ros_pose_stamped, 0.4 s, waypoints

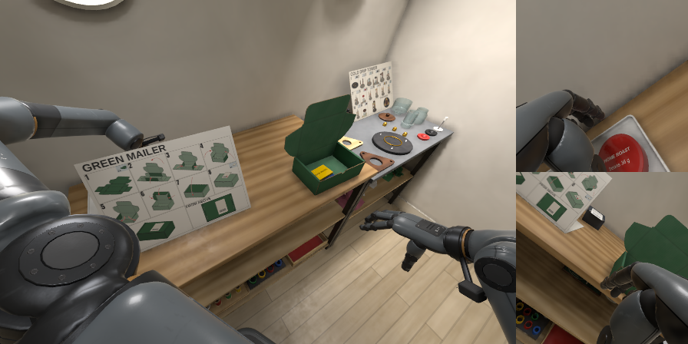R 468 -137 927, 6 13 -99, 50 85 14, 96, tips 17 -13 122, 29 106 123, 6 107 125, -18 108 121. L 430 706 876, 2 2 -100, -47 -88 -3, 95, tips 16 9 123, 29 -102 125, 6 -102 124, -18 -102 121. Base. Head 29 45. Camera 121 39 1401, 62 34 -70, 48 -88 0
right_pose: {position: {x: 0.4685, y: -0.1365, z: 0.9269}, orientation: {x: 0.261, y: 0.963, z: 0.069, w: 0.010}}
right_gripper: {position: 0.0960}
right_thumb: {thumb_x: 0.0168, thumb_y: -0.0130, thumb_z: 0.1218}
right_index: {index_x: 0.0291, index_y: 0.1060, index_z: 0.1235}
right_middle: {middle_x: 0.0056, middle_y: 0.1070, middle_z: 0.1245}
right_ring: {ring_x: -0.0180, ring_y: 0.1075, ring_z: 0.1213}
left_pose: {position: {x: 0.4303, y: 0.7058, z: 0.8760}, orientation: {x: -0.970, y: 0.244, z: -0.009, w: 0.013}}
left_gripper: {position: 0.0947}
left_thumb: {thumb_x: 0.0164, thumb_y: 0.0092, thumb_z: 0.1228}
left_index: {index_x: 0.0286, index_y: -0.1018, index_z: 0.1245}
left_middle: {middle_x: 0.0056, middle_y: -0.1023, middle_z: 0.1245}
left_ring: {ring_x: -0.0176, ring_y: -0.1024, ring_z: 0.1213}
base: {forward: 0.0000, left: 0.0000, turn_left: 0.000}
head: {pan: 0.500, tilt: 0.781}

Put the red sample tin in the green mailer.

right_pose: {position: {x: 0.4688, y: -0.1363, z: 0.9267}, orientation: {x: 0.261, y: 0.963, z: 0.069, w: 0.010}}
right_thumb: {thumb_x: 0.0167, thumb_y: -0.0130, thumb_z: 0.1216}
right_index: {index_x: 0.0294, index_y: 0.1057, index_z: 0.1235}
right_middle: {middle_x: 0.0056, middle_y: 0.1074, middle_z: 0.1244}
right_ring: {ring_x: -0.0184, ring_y: 0.1075, ring_z: 0.1214}
left_pose: {position: {x: 0.4295, y: 0.7064, z: 0.8216}, orientation: {x: -0.970, y: 0.244, z: -0.008, w: 0.012}}
left_thumb: {thumb_x: 0.0164, thumb_y: 0.0093, thumb_z: 0.1235}
left_index: {index_x: 0.0287, index_y: -0.1018, index_z: 0.1245}
left_middle: {middle_x: 0.0056, middle_y: -0.1026, middle_z: 0.1244}
left_ring: {ring_x: -0.0176, ring_y: -0.1023, ring_z: 0.1213}
